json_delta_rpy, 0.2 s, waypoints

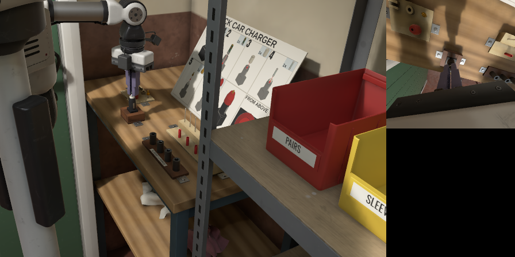R 721 112 937, -2 0 -100, -4 -100 0, 5. Base. Camera -182 -533 1447, 78 39 -49, 47 -88 5

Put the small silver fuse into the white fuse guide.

{"arm": {"position": {"x": 0.0, "y": 0.0, "z": -3.0}, "rotation": {"roll": 0.0, "pitch": -0.1, "yaw": 0.0}, "grip": 0.06}}
